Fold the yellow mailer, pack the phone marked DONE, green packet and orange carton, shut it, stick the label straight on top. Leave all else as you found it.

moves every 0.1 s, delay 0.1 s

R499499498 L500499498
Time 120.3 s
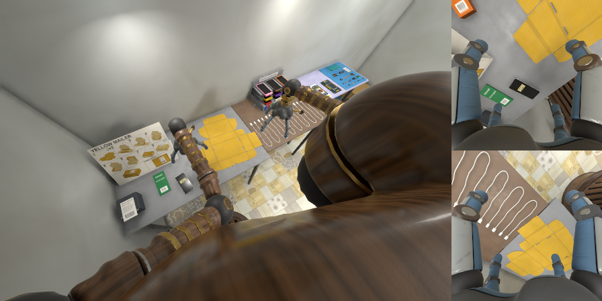C561 R580699417500600500411500454195t500390679i609500679m500609679r391500679e633608329 L440711363500600500589500546195t500610679i610500679m500390679r390500679e491647272 E474561

B499499500
R500498499 B498495500
B495490500
L501499499 B493485500
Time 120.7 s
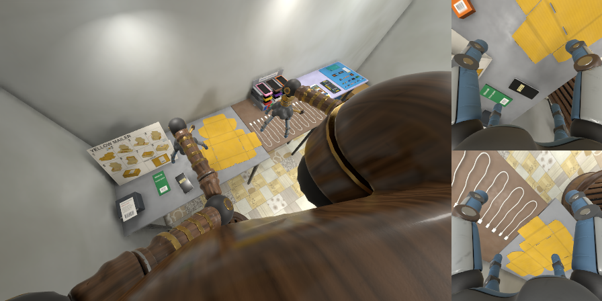C561 R580699417500600500411500454195t500390679i609500679m500609679r391500679e633608329 L441711363500600500589500546195t500610679i610500679m500390679r390500679e491647272 E474561

B491480499
B488475499
B486471499
B485468500
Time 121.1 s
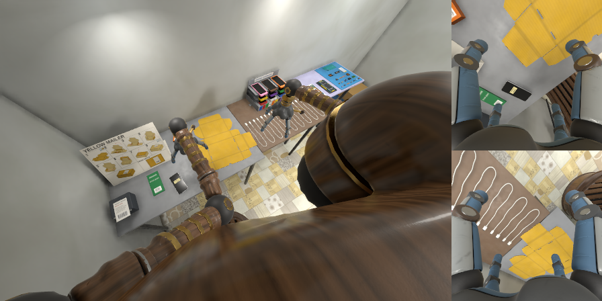C561 R581699417500600500411500454195t500390679i609500679m500609679r391500679e632608329 L441711363500600500589500546195t500610679i610500679m500390679r390500679e490647272 E474561

B483464500
B481461499
B480458499
B479455499
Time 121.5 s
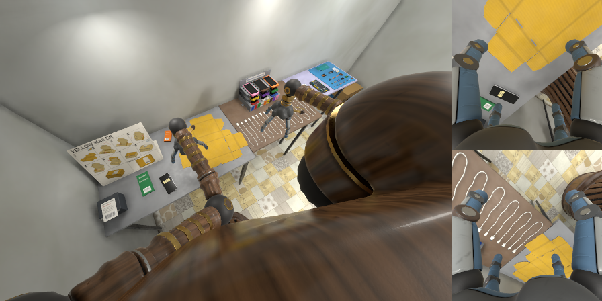C561 R580699417500600500411500454195t500390679i609500679m500609679r391500679e631608329 L441711363500600500589500546195t500610679i610500679m500390679r390500679e489647272 E474561

B477453499
B476451499
B476450499
B476449499
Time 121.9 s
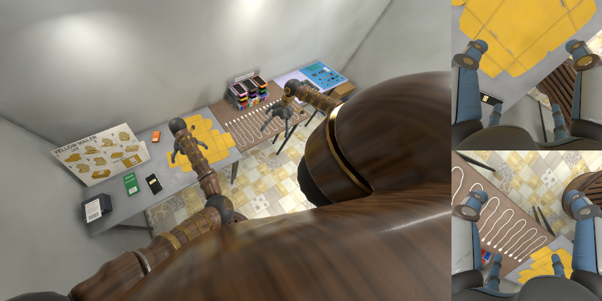C561 R580699417500600500411500454195t500390679i609500679m500609679r391500679e630608329 L440711363500600500589500546195t500610679i610500679m500390679r390500679e488647272 E474561

B476449499
B476449499
B476450498
B477451498
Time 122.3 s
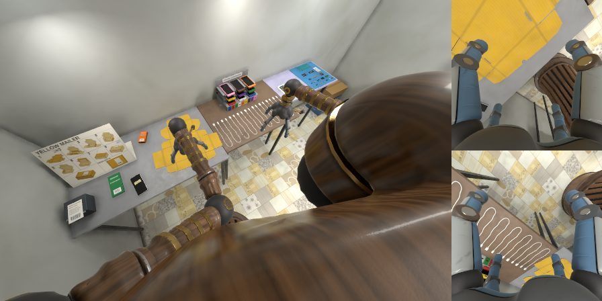C561 R580699417500600500411500454195t500390679i609500679m500609679r391500679e630608329 L440711363500600500589500546195t500610679i610500679m500390679r390500679e488647272 E474561

B477453499
B478455500
B480457499
B481460499
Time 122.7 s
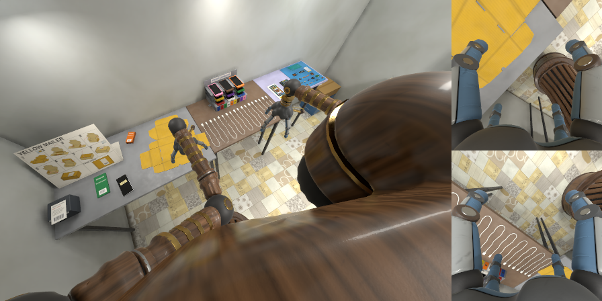C561 R579699417500600500411500454195t500390679i609500679m500609679r391500679e630608329 L440711363500600500589500546195t500610679i610500679m500390679r390500679e488647272 E474561

B482464499
B484468499
B487471499
B489475500
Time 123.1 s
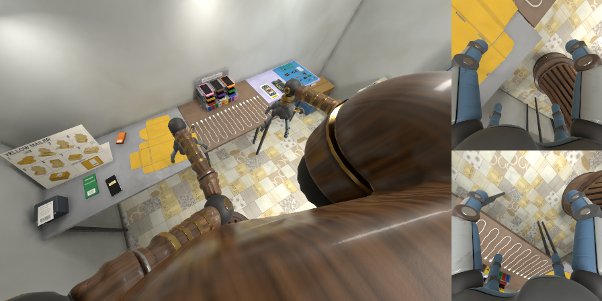C561 R579699417500600500411500454195t500390679i609500679m500609679r391500679e630608329 L440711363500600500589500546195t500610679i610500679m500390679r390500679e488647272 E474561

B490480500
B492485500
B495489500
B498494500
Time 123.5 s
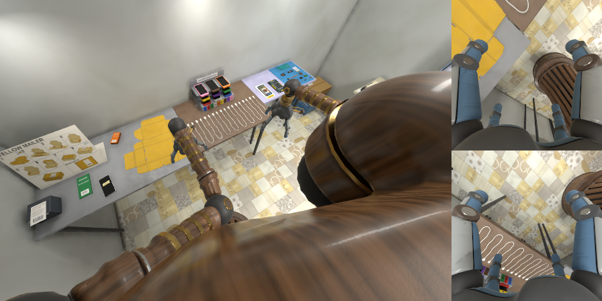C561 R579699417500600500411500454195t500390679i609500679m500609679r391500679e631608329 L439711363500600500589500546195t500610679i610500679m500390679r390500679e489647272 E474561

hold
hold
hold
hold
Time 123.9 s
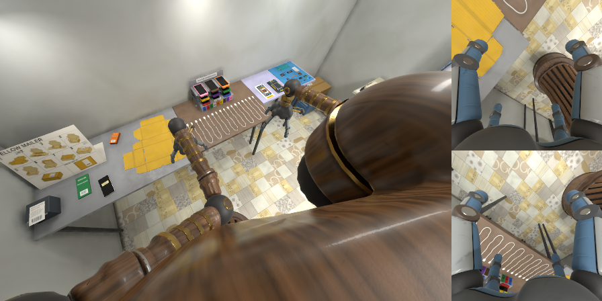C561 R580699417500600500411500454195t500390679i609500679m500609679r391500679e633608329 L440711363500600500589500546195t500610679i610500679m500390679r390500679e491647272 E474561

hold
hold
L499499499
L498499500500501500500
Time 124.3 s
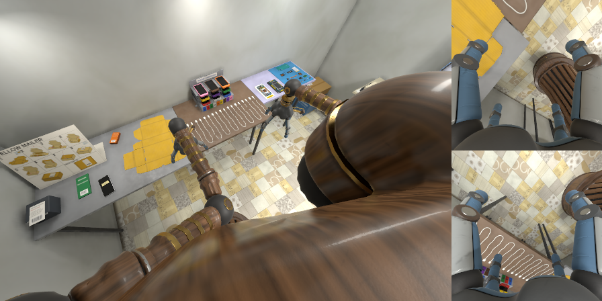C561 R580699417500600500411500454195t500390679i609500679m500609679r391500679e633608329 L440711363500600500589500546195t500610679i610500679m500390679r390500679e491647272 E474561

L497498501500502501500
L496496501500502501500
L496495502500503501500
L496494504500504502500
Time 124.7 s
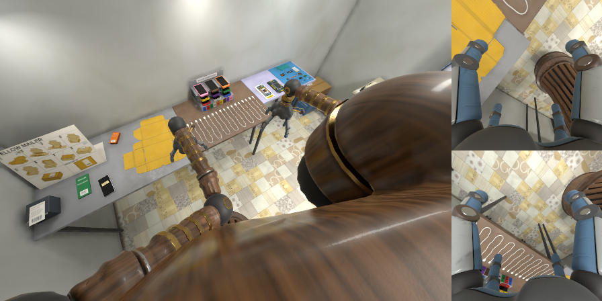C561 R580699417500600500411500454195t500390679i609500679m500609679r391500679e633608329 L439710364499600499590501543195t500610679i610500679m500390679r390500679e490647273 E474561

L495494506499504503500
L494493507499505503500
L494491508500506502500e491500508
L495491510500506502500e490500508
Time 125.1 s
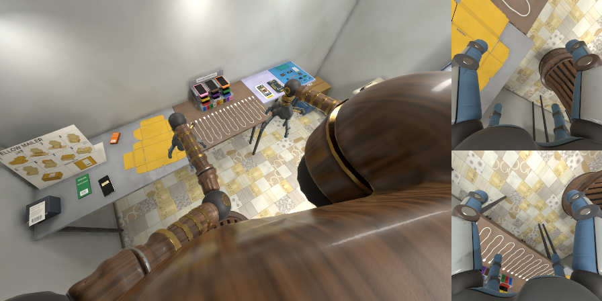C561 R580699417500600500411500454195t500390679i609500679m500609679r391500679e633608329 L437707368495600498593506536195t500610679i610500679m500390679r390500679e488646276 E474561

L495491511500506502500e491498510
L498490514501507501500e492497511
L501489516501507501500e491497512
L504489519502507500500e490496513
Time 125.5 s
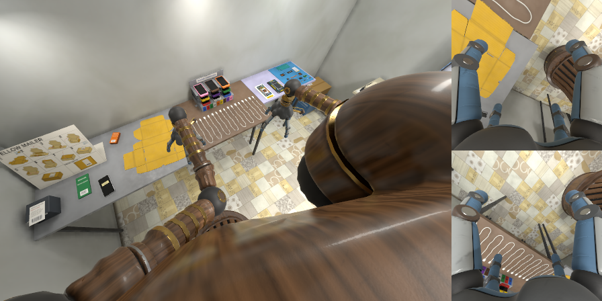C561 R580699417500600500411500454195t500390679i609500679m500609679r391500679e633608329 L435703374492600499596508526195t500610679i610500679m500390679r390500679e484646279 E474561

L508489521503507498500e489496513
L511489523503506497500e488495514
L513489524503506497500e488495515
L515488524503507496500e487494515
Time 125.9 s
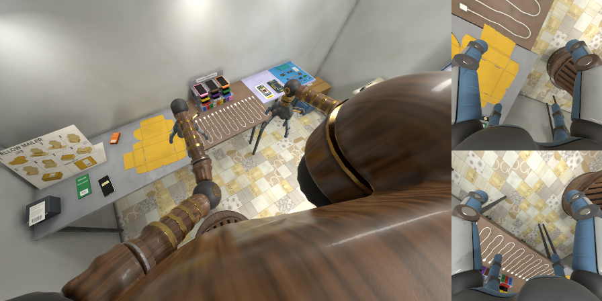C561 R580699417500600500411500454195t500390679i609500679m500609679r391500679e633608329 L439699384494600502598505517195t500610679i610500679m500390679r390500679e480645285 E474561

L516488523503507495500e486494515
L515489522503507495500e485494515
L515490521503507495500e484494515
L514491519502508495500e483493515
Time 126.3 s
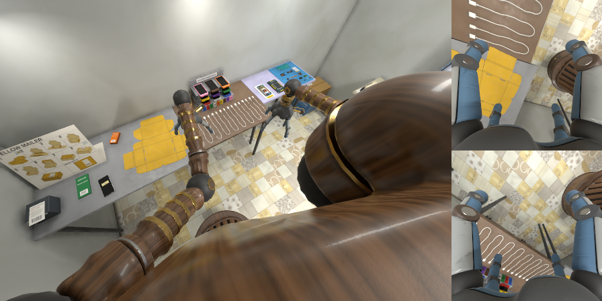C561 R580699417500600500411500454195t500390679i609500679m500609679r391500679e633608329 L447694396501600506600499506195t500610679i610500679m500390679r390500679e473643291 E474561

L513493516501508495500e481493515
L511495514501507495500e480494514
L510496511500507496500e479494514
L508498508499507496500e478493514
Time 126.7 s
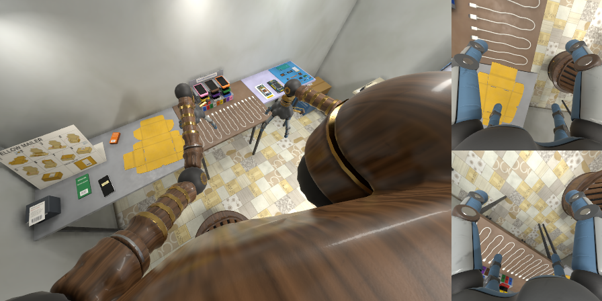C562 R580699417500600500411500454195t500390679i609500679m500609679r391500679e633608329 L453692403507600506600493494195t500610679i610500679m500390679r390500679e465640296 E474561

L505501505498507496500e477492514
L501503503497507497500e476492513
L497503501497507497500e475492513
L492501501498507497500e474492512
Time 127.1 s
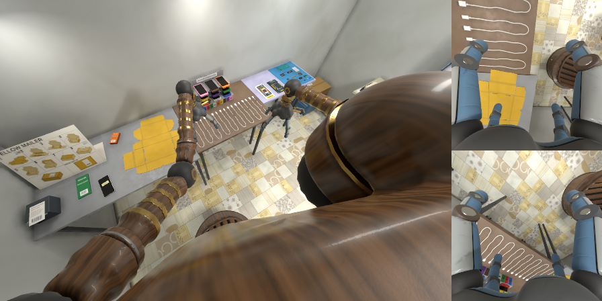C562 R580699417500600500411500454195t500390679i609500679m500609679r391500679e633608329 L455693406511599500598489483195t500610679i610500679m500390679r390500679e455638301 E474561

L486497502499507498500e473491512
L480492504500507498500e472489512
L475485507502509499500e471488512
L470476511504510500500e470487512
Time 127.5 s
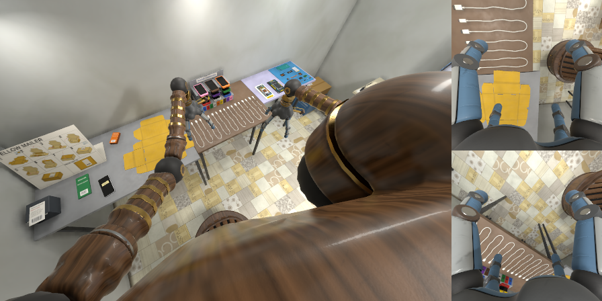C562 R580699417500600500411500454195t500390679i609500679m500609679r391500679e633608329 L448691408514599497595486472195t500610679i610500679m500390679r390500679e444636305 E474561

L467470512506511501500e469486512
L465466513507513502500e469485510
L464462513508514503500e468484509
L463462511508514504500e468484508
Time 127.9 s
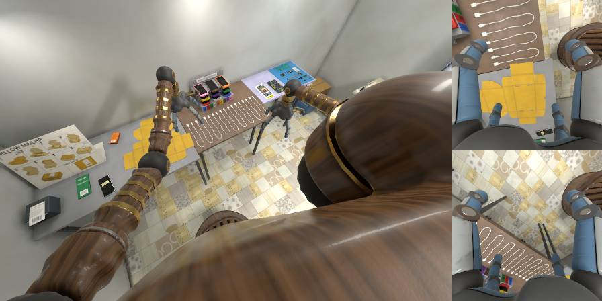C562 R580699417500600500411500454195t500390679i609500679m500609679r391500679e633608329 L433678414510599504588493453195t500610679i610500679m500390679r390500679e430631308 E474561

L464462509508515505500e468484506
L466463506507515505500e468484505
L467466504506516505500e468484504
L469468502505516506500e468483502
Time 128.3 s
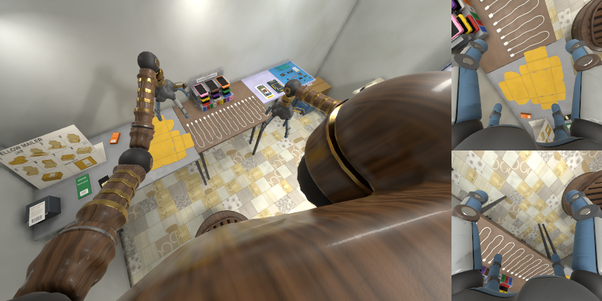C562 R580699417500600500411500454195t500390679i609500679m500609679r391500679e634608328 L418662419505599514575506434195t500610679i610500679m500390679r390500679e416626309 E474561

L473471500505516506500e468483501
L476474498504517506500e469483499
L478477497503518505500e469482499
L481480496502518505500e469480498
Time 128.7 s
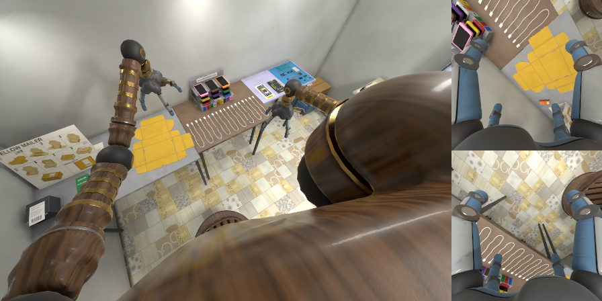C562 R580699417500600500411500454195t500390679i609500679m500609679r391500679e634608328 L406650419499598520553517417195t500610679i610500679m500390679r390500679e401621308 E474561

L483483494501518504500e470480497
L484488492500518504500e472481496
L485492490500517503500e473482494
L486494488499516503500e474482493
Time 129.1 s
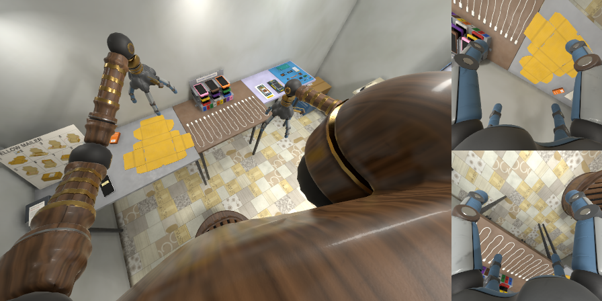C562 R581699417500600500411500454195t500390679i609500679m500609679r391500679e634608328 L399643417498598522527522406195t500610679i610500679m500390679r390500679e387613305 E474561

L486497486498515503500e476482494
L486501485497515502500e478483493
L485503484496514502500e479483492
L484505482496512502500e480485492
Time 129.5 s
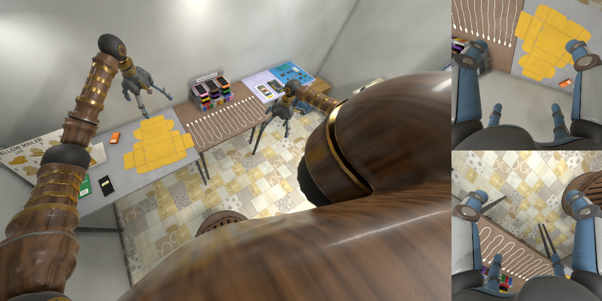C562 R581699417500600500411500454195t500390679i609500679m500609679r391500679e634608329 L393644411498598519502519402195t500610679i610500679m500390679r390500679e375607300 E474561

L484506481496511501500e481486491
L485506481496511500500e483487491
L485507480495510500500e485487492
L486508480495508500500e486487493
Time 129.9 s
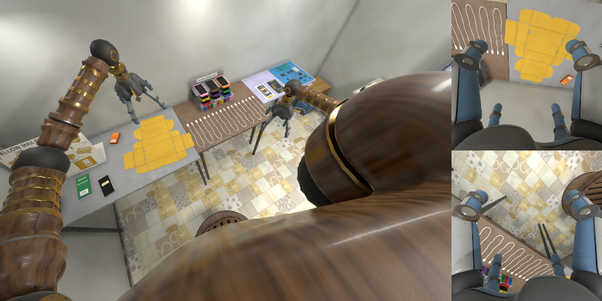C561 R581699417500600500411500454195t500390679i609500679m500609679r391500679e634608329 L386647403498599513485513402195t500610679i610500679m500390679r390500679e365601295 E474561

L487508481496507500500e488489493
L487508482496507500500e489489493
L488508482496507500500e491491494
L488507483496505500500e492492494
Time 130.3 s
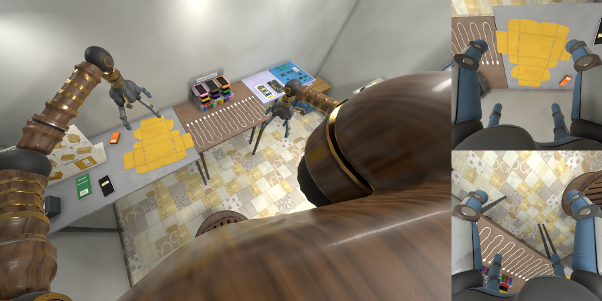C561 R581699417500600500411500454195t500390679i609500679m500609679r391500679e634608329 L381651395499600507473506404195t500610679i610500679m500390679r390500679e358596290 E474561

L490506484496504499500e494493496
L491505486497504499500e495495497
L493504488498503500500e496496497
L494503490498502500500e498496499
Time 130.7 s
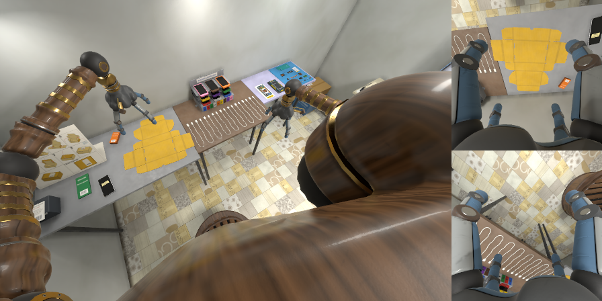C561 R581699417500600500411500454195t500390679i609500679m500609679r391500679e634608329 L377654389500600502467502406195t500610679i610500679m500390679r390500679e354594286 E474561

L496502492498502499500e500496502
L497502494e500497502
Le501499502
L499499497500500500500
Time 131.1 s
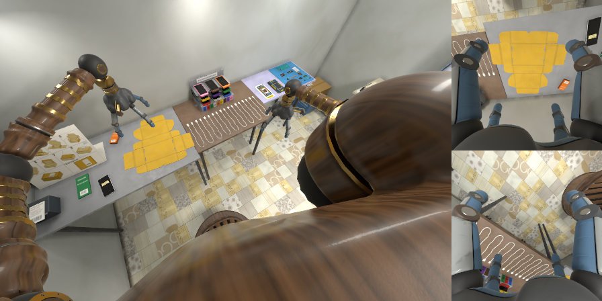C561 R581699417500600500411500454195t500390679i609500679m500609679r391500679e634608329 L375655387500600500465500406195t500610679i610500679m500390679r390500679e352592284 E474561

L499499498
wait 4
L499499497
L499498496
hold
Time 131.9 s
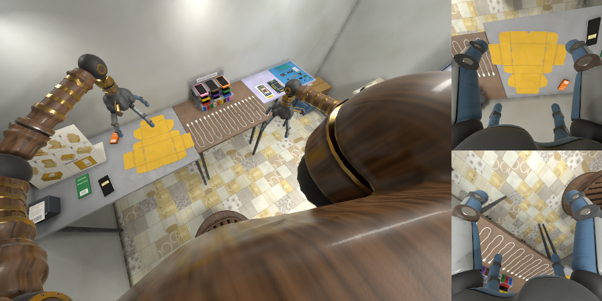C561 R581699417500600500411500454195t500390679i609500679m500609679r391500679e634608329 L375655386500600500465500406195t500610679i610500679m500390679r390500679e352592284 E474561

hold
R480491500495506501500t500501500i499500500m500499500r501500500
R460484503490512501500t500507500i494500500m500494500r506500500
R451482504488513501500t500512500i488500500m500488500r512500500
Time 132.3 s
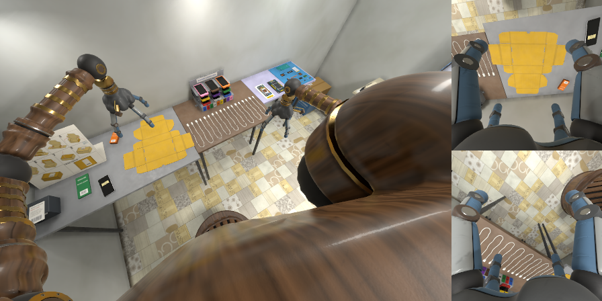C561 R578698417499600497409498458195t500391679i609500679m500609679r391500679e632608331 L375655386500600500465500406195t500610679i610500679m500390679r390500679e352592284 E474561

R452482503488513501500t500511500i489500500m500489500r511500500e469498539
R454482502488513502500t500508500i489500500m500489500r511500500e469497536
R455481502488513502500t500506500i489500500m500489500r511500500e468497534
R455481502489513502500t500505500i489500500m500489500r511500500
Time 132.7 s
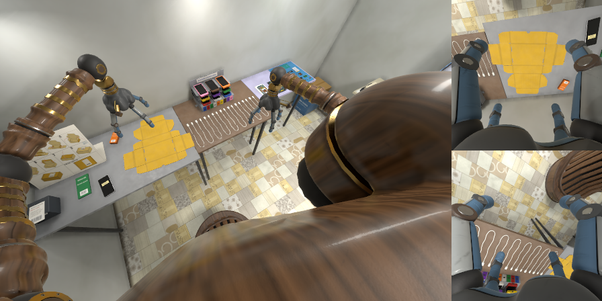C562 R557690418495598479403491479173t500403679i596500679m500596679r404500679e620608347 L375655386500600500465500406195t500610679i610500679m500390679r390500679e352592283 E474561

R455482502489513502500t500506500i489500500m500489500r511500500
R455483502488513502500t500507500i489500500m500489500r511500500
R455483503488513502500t500508500i489500500m500489500r511500500
R455482503489513502500t500508500i489500500m500489500r511500500e465498524
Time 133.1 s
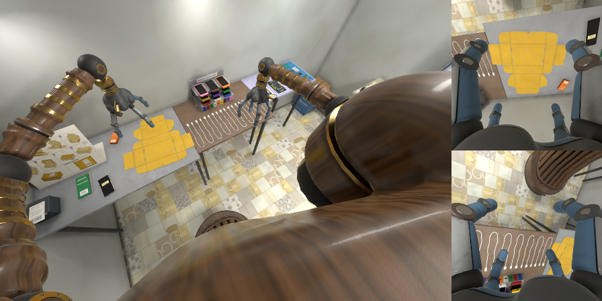C562 R537682419487592464401486501153t500411679i583500679m500583679r417500679e606608359 L375655386500600500465500406195t500610679i610500679m500390679r390500679e352592284 E474561

R455482502489513502500t500508500i489500500m500489500r511500500e466496522
R456482502489513502500t500509500i489500500m500489500r511500500e465498520
R455482501489514502500t500509500i488500500m500488500r512500500e465500517
R455482501489514502500t500509500i488500500m500488500r512500500e465500516
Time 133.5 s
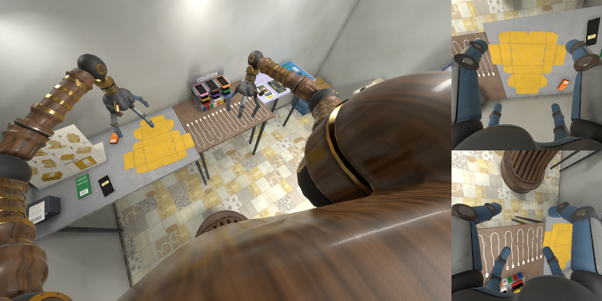C562 R517674420476584451404487524129t500421679i570500679m500570679r430500679e593607367 L375655386500600500465500406195t500610679i610500679m500390679r390500679e352592283 E474561

R456483502489513503500t500509500i488500500m500488500r512500500e465499515
R456483502489513503500t500511500i487500500m500487500r513500500e466500513
R455482501489514502500t500512500i494500500m500494500r506500500e468500511
R455483501489514502500t500512500i494500500m500494500r506500500e468500510
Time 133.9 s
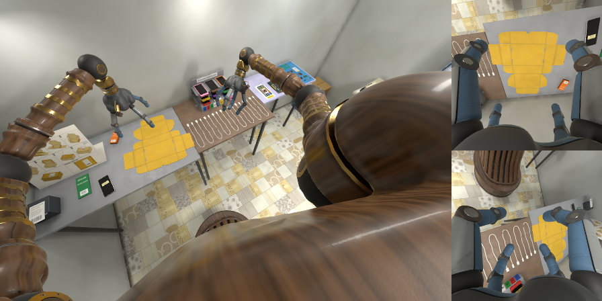C562 R496667421463574444411491545104t500433679i556500679m500556679r444500679e579607372 L375655386500600500465500406195t500610679i610500679m500390679r390500679e352592283 E474561

R456483501489514502500t500513500e468500510
R456482501488514502500t500503499i492500498m500492498r508500498e469501507
R456482501489514503500t500512496i480500494m500480494r520500494e471503506
R456483501489513503500t500502500i498500500m500499500r501500500e472502504
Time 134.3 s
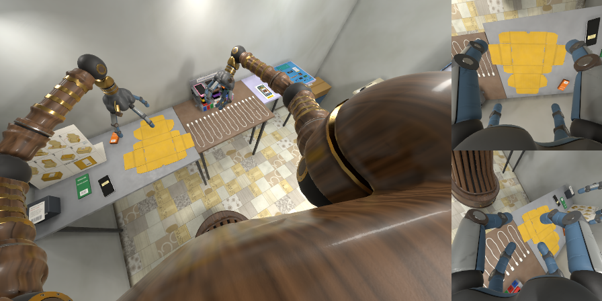C562 R476659422450562440423500564083t500447679i550500679m500550679r450500679e568607375 L376655386500600500465500406195t500610679i610500679m500390679r390500679e352592283 E474561

R456483500489513502500t500509498i492500498m500492498r507500498e473502503
R456483500489514502500t500498502i511500503m500511503r489500503e475502503
R456483500489514503500t500499501e477503501
R456483500489514502500m500508502r492500502e478504500
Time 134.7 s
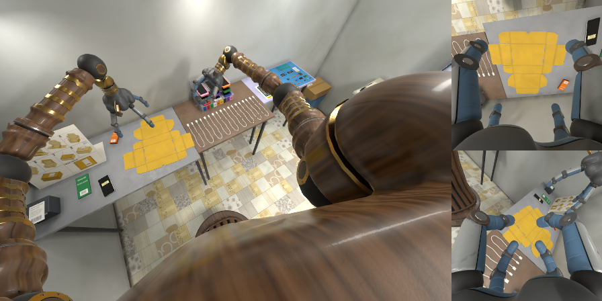C562 R455651423436551442438511577069t500453677i541500677m500542677r458500677e559609376 L376655386500600500465500406195t500610679i610500679m500390679r390500679e353592283 E474561

R456482501489514502500e479505499
R456482501489514503500i501500500e480505499
R456483501489515503500e481506499
R456483500489515502500e482506498
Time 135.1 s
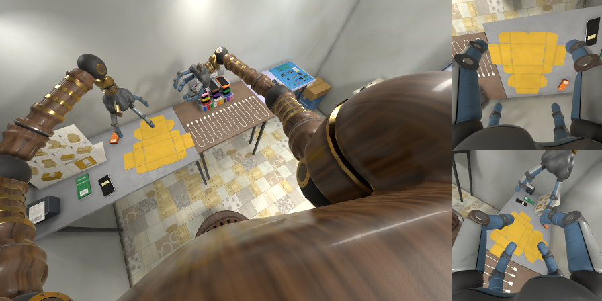C562 R435643424424539448454524586079t500451679i550500679m500549679r450500679e552611376 L376655386500600500465500406195t500610679i610500679m500390679r390500679e353592283 E474561

R456482500489514502500e481505498
R456482500489514502500e481505497
R459484500490514502500e483505497
R476490499494509502500e488503498
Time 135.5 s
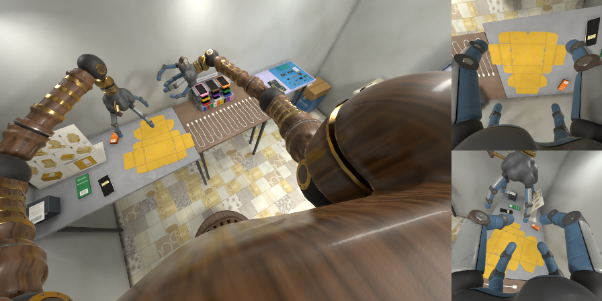C562 R415635425414529459472540587079t500451679i550500679m500549679r450500679e546613375 L376655386500600500465500406195t500610679i610500679m500390679r390500679e353592283 E474561

R493496499
hold
hold
R502499498
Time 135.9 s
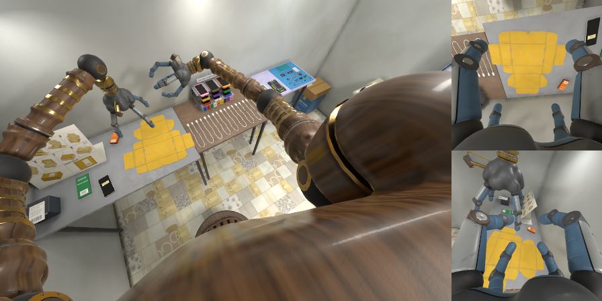C562 R408633426410526464478544587079t500451679i550500679m500549679r450500679e544615374 L376655386500600500465500406195t500610679i610500679m500390679r390500679e353592283 E474561

hold
hold
L501499499
hold
hold
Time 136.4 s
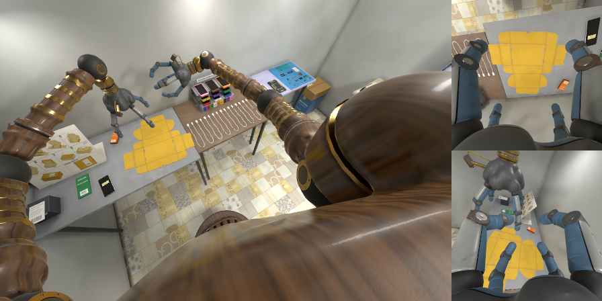C562 R408633425410526465478544587079t500451679i550500679m500549679r450500679e545615374 L376655386500600500465500406195t500610679i610500679m500390679r390500679e353592283 E474561

hold
R501500498 L501500498
R501503498e493501502 L501503498e503504505
R501506499e493505502 L500507499e504508505
R500510499e493508501 L500510499e504511505
